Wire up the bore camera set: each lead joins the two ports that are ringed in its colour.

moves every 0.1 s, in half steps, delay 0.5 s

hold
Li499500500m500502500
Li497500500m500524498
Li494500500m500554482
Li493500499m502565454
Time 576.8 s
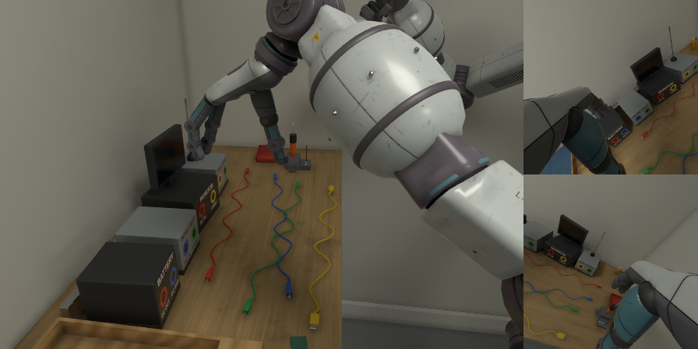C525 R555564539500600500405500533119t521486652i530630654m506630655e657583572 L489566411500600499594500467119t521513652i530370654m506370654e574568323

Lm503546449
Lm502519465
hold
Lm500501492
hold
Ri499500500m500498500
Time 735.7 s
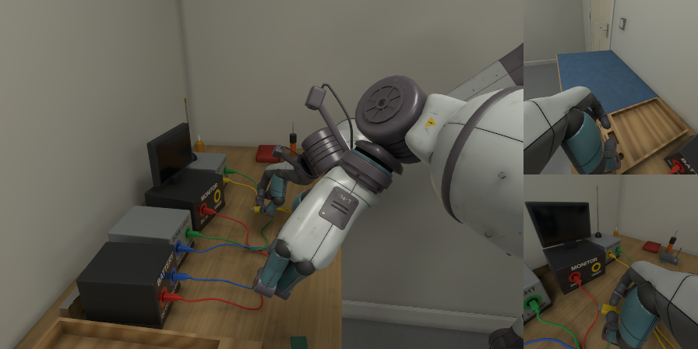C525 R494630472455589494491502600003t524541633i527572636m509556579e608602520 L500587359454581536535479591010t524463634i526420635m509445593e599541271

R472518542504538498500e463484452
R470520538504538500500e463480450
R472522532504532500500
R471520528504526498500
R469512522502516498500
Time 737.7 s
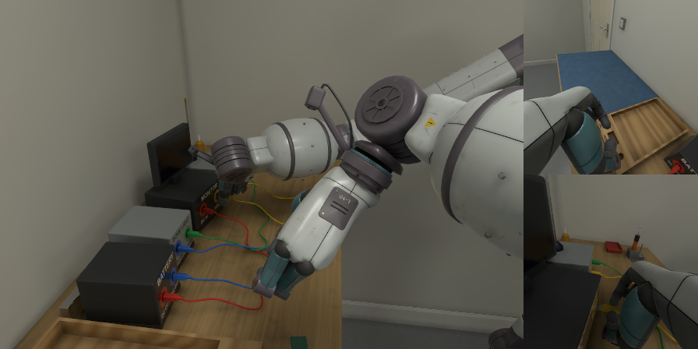C525 R473637497469592523548494587003t524541633i527572636m509556579e584585494 L499587358454581536535479591010t524463634i526420635m509445593e599541271

R494500502
R492500504
R484502507
R478502509t504523488i505476483
R482502507
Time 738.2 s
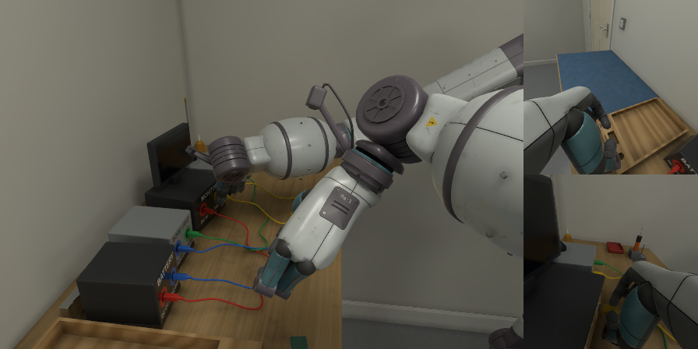C525 R472637497470592523548494588003t524541633i527572636m509556579e584585493 L500587358454581536536479591010t524463634i526420635m509445593e599541271

hold
hold
hold
R500500500
hold
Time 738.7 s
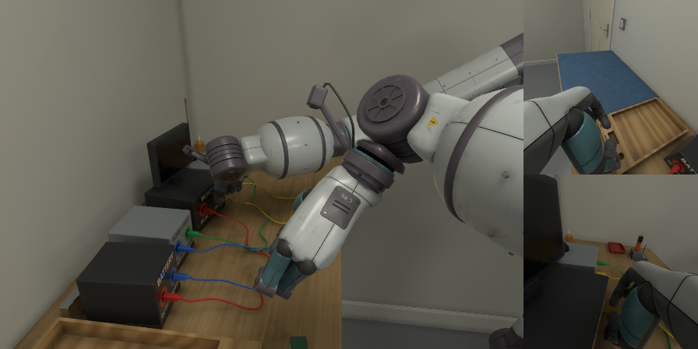C525 R469637498469592523548494588002t521541633i528572636m509556579e582583491 L500587358454581536536479591010t524463634i526420635m509445593e599541271

R498502500t507523488
hold
R500500500
hold
hold
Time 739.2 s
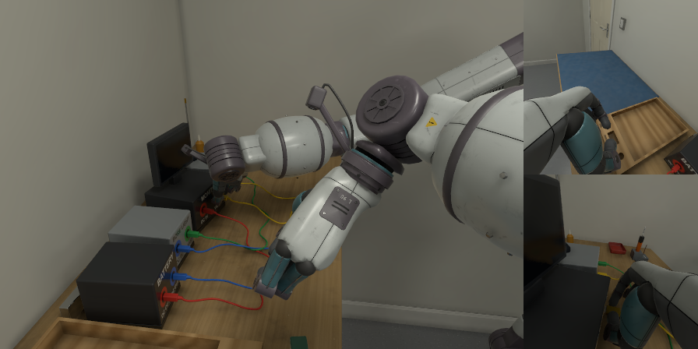C525 R469637498469592523548494588002t522541633i528572636m509556579e582583492 L500587358454581536536479591010t524463634i526420635m509445593e599541271

hold
Rt507522489i504477484
Rt504511495i502488493
Rt500499500i500499500
Ri500501500
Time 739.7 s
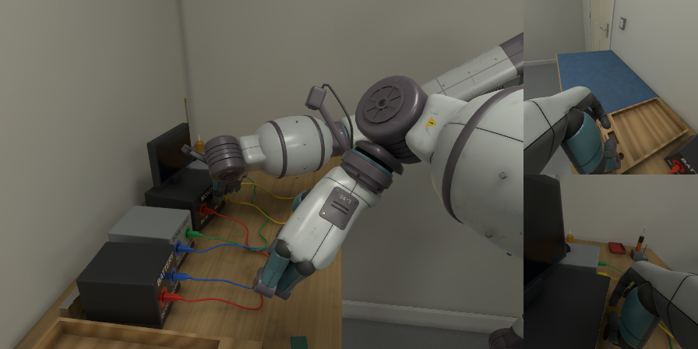C525 R469637498469592523548494588002t522541633i528572636m509556579e582583492 L500587358454581536536479591010t524463634i526420635m509445593e599541271

hold
Rt500499500i500502500
Rt500498500i500502500
Rt500494500i499507500m500500501
Rt501494500m500499507
Rt502497500i499504499m500500507
Rt502501500i499501499m500500507
R504506500m500500507
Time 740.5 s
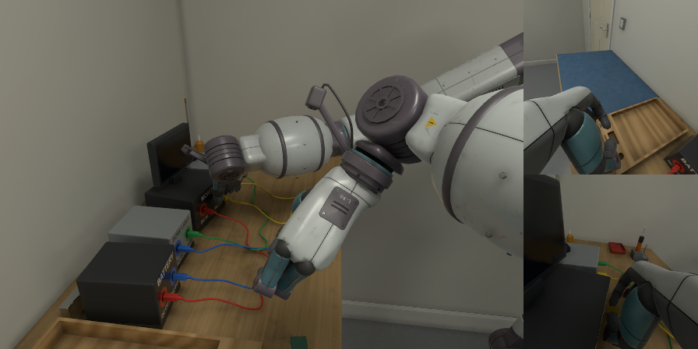C525 R469637498469592523548494588005t522539633i528574636m509556579e582583492 L500587358454581536535479591010t524463634i526420635m509445593e599541271

R508518500
R510520499m500499504
hold
R500500500
hold
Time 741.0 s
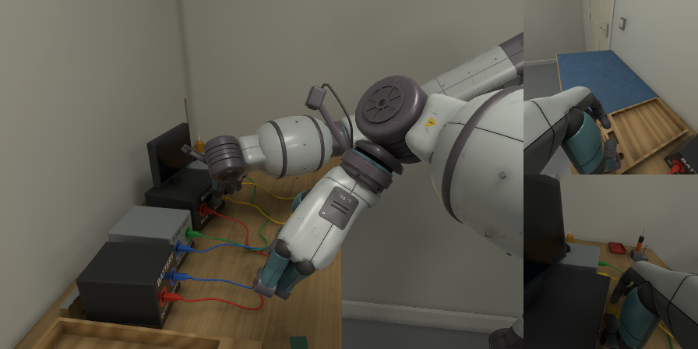C525 R469637498469592523548494588012t524535633i527580635m509555587e582583492 L500587358454581536536479591010t524463634i526420635m509445593e599541271

hold
hold
Rt500501500i500498500
Rt500504500i500495500
hold
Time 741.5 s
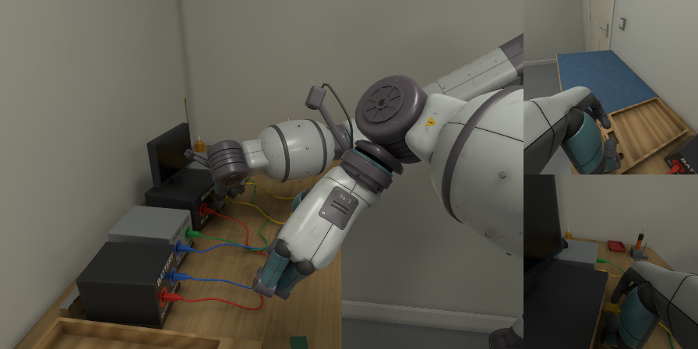C525 R470640498469592523548494588010t524536633i526580635m509554592e583584492 L500587358454581536536479591010t524463634i526420635m509445593e599541271

Rt500500501i501495500
Rt500497500i501495500
Rt500499500i500499500
Rt501509496i501492495m500500498
Rt502519492i503485491m500499496
Rt503523489i504480488
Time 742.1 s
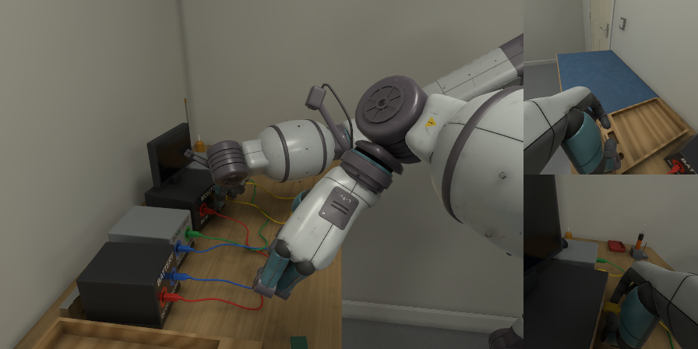C525 R470640498469592523548494588005t524539633i527575635m509554592e583585492 L500587358454581536536479591010t524463634i526420635m509445593e599541271

R498498500i504481489m500500496
R496496502t503522489i503479488m500500496
R492496502i504479488m500500496
R488498505m500500496
R480498507m500500496
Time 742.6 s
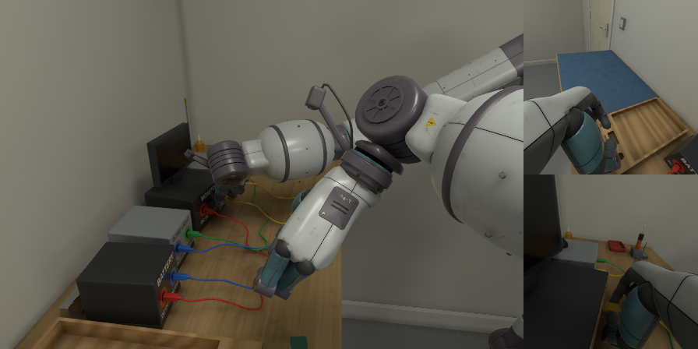C525 R470640498469592523548494588001t524541632i528571634m509554590e583585492 L500587358454581536536479591010t524463634i526420635m509445593e599541271

R476500507
R482500507t507521490m500501497
R486500505
hold
Rt507521490m500501499
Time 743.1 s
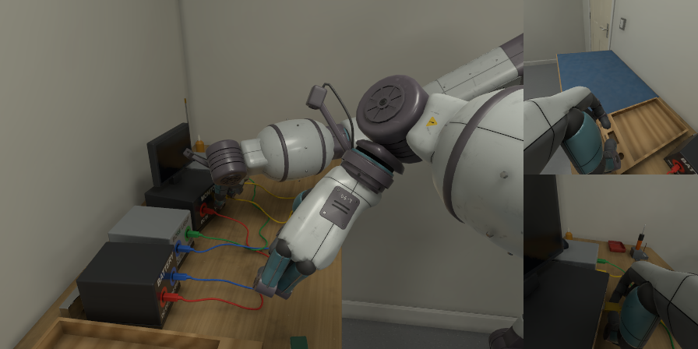C525 R470639499469592523548494588000t521542631i527572634m509554583e582583491 L500587358454581536536479591010t524463634i526420635m509445593e599541271

hold
hold
hold
hold
R498502500500500500500
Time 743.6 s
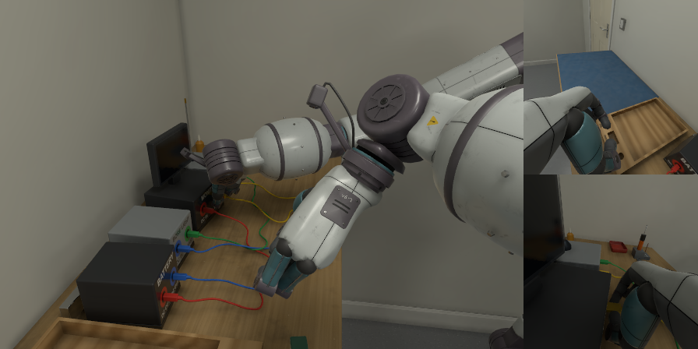C525 R468640500469592523548494587000t520543631i527572635m509555580e581582490 L500587359454581536536479591010t524463634i526420635m509445593e599541271

hold
hold
hold
R500500500500500500500
hold
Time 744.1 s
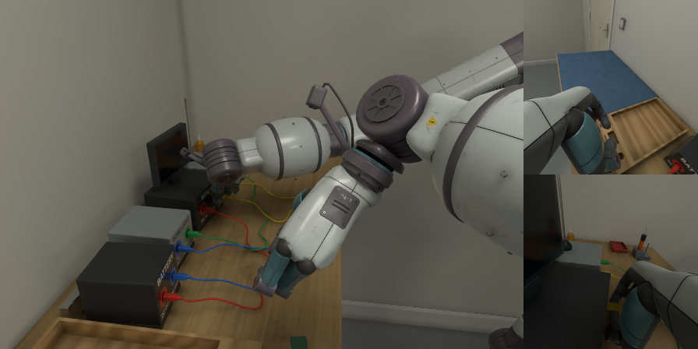C525 R467639500469592523548494587001t520543631i527572635m509556579e581582490 L500587359454581536536479591010t524463634i526420635m509445593e599541271

hold
hold
hold
Rt503512495i502487494
Rt500501500i500498500
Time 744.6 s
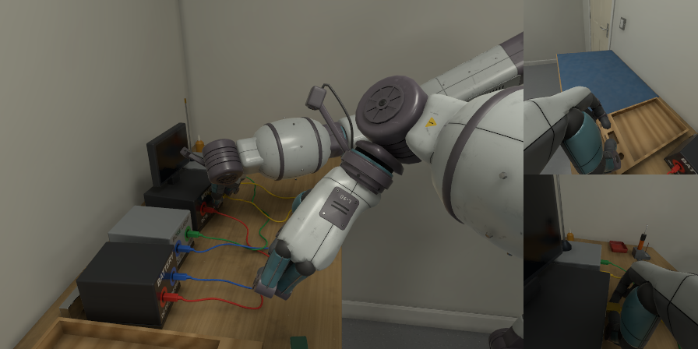C525 R468640501469592523548494587001t521543631i527572635m509556579e581582490 L500587358454581536535479591010t524463634i526420635m509445593e599541271

Rt500499500i500500499
Ri500500499
Rt500500499i500500499
Ri500501500
Rt501496500i500504500
Rt502494501i499507500m500499506
Rt504494501i499507500m500498509
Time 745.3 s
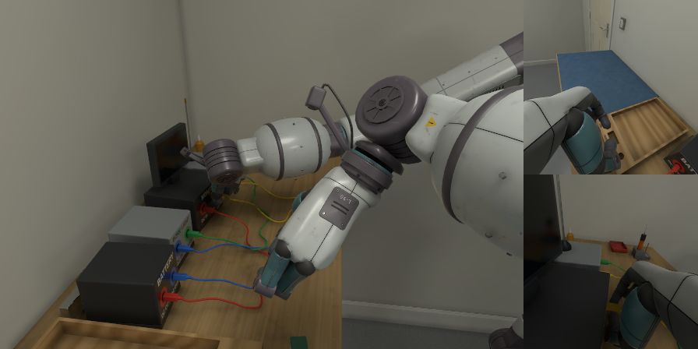C525 R468640500469592523548494587004t520540632i527573635m509556579e581582490 L500587358454581536535479591010t524463634i526420635m509445593e599541271

Rt503499501i500503500m500498509
R500500498t502502501m500500507
R498498496500500498500i500499500
R504490492m499501503
R518474491
R538466500
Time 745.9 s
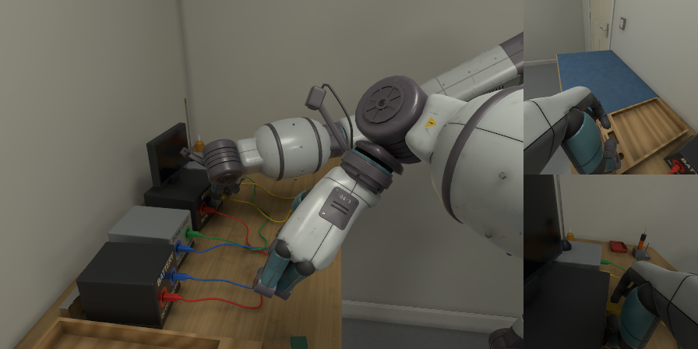C525 R468640501469592523548494587013t523534632i526581635m509554586e581582490 L500587358454581536536479591010t524463634i526420635m509445593e599541271

R553464515
R556468531
R544474540
R530478540500498498500e533534520
R526480541e539554482
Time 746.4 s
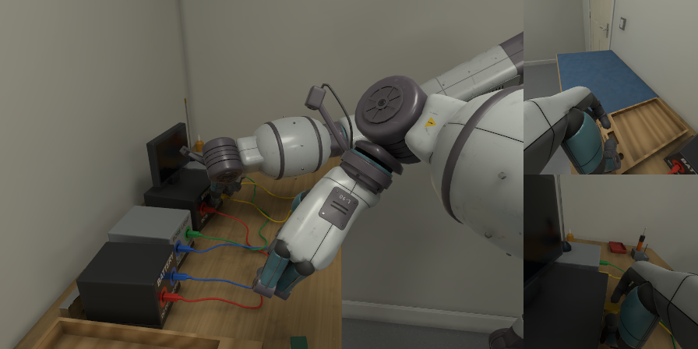C525 R470636499469592523548494587010t524536633i526580635m508554592e584585494 L499587358454581536536479591010t524463634i526420635m509445593e599541271

R529480549e539556478
R534470572502502500500e536542502
R533460594e534526528
R532458604e528512545
R528460605e525502553
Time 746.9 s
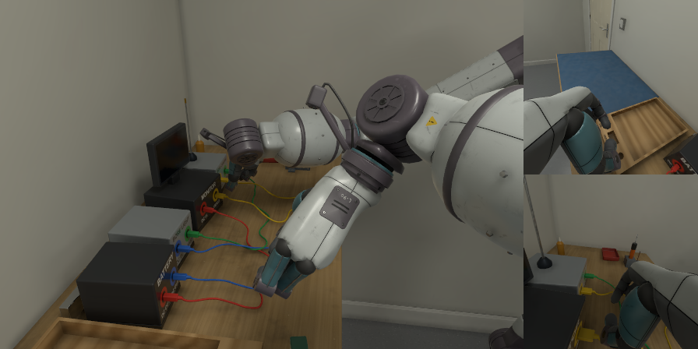C525 R481628507469592522547494588010t524536633i526580635m508554592e594595503 L500587359454581536536479591010t524463634i526420635m509445593e599541271

R525460601e521500549
R523458599
R523460599
R523456603
R523458603
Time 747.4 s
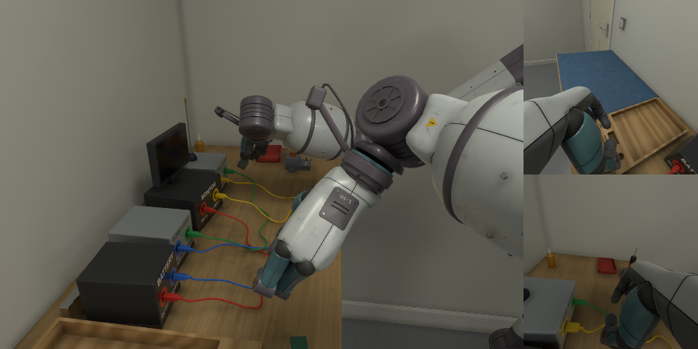C525 R490618531469592523548494588010t524536633i526580635m508554592e602601510 L500587359454581536536479591010t524463634i526420635m509445593e599541271

R523458601e517476561
R521454601e515472561
R523452601e515472557
R525454599e515474553
R523450593e513472551
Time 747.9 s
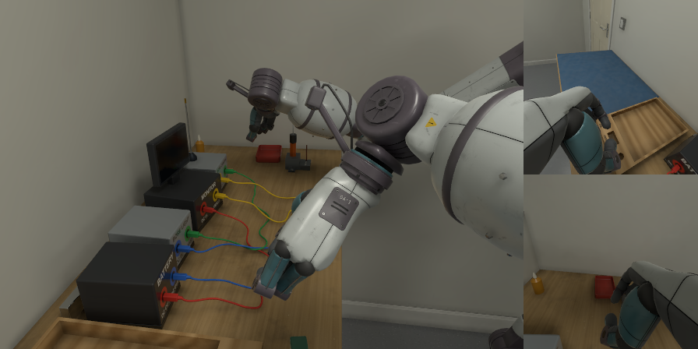C525 R495608554470592523548494588010t524536633i526580635m508554592e607599523 L500587358454581536536479591010t524463634i526420635m509445593e599541271

R522446583e510470546
R522452567
R517460547
R510474530
R505488514500500500500
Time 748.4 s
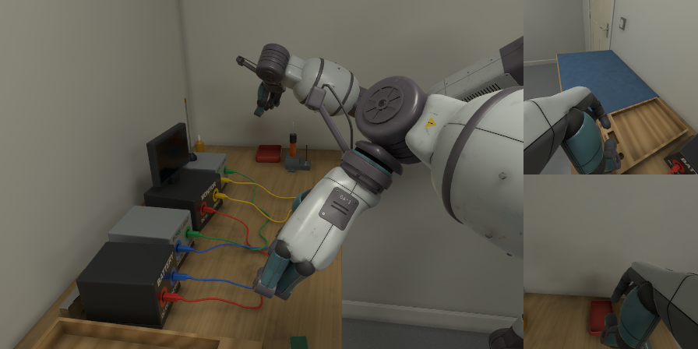C525 R501597581470592523548494588010t524536633i526580635m508554592e611591538 L500587358454581536536479591010t524463634i526420635m509445593e599541271

hold
hold
hold
hold
hold
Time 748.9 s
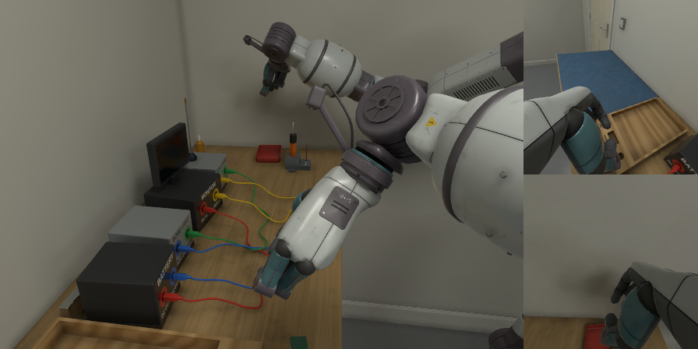C525 R505586595470592523548494588010t524536633i526580635m508554592e612587544 L500587358454581536536479591010t524463634i526420635m509445593e599541271

hold
hold
hold
hold
hold
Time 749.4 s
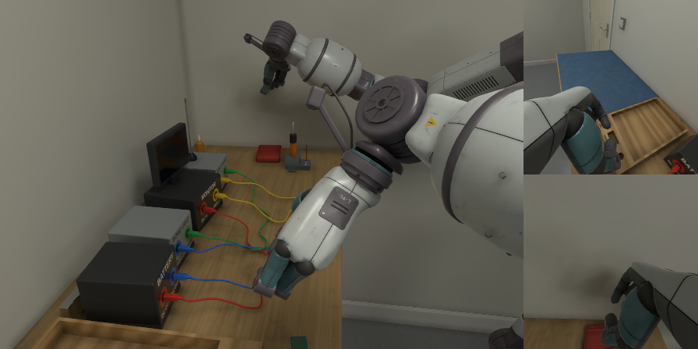C525 R505587595470592523548494588010t524536633i526580635m508554592e612587544 L500587359454581536536479591010t524463634i526420635m509445593e599541271

hold
hold
hold
hold
hold
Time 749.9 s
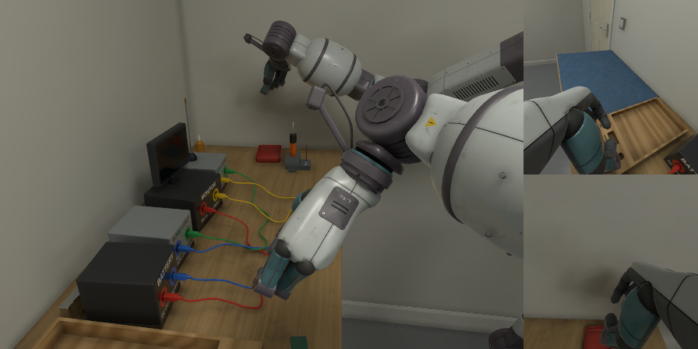C525 R505587594470592523548494588010t524536633i526580635m508554592e612587544 L500587358454581536536479591010t524463634i526420635m509445593e599541271

done
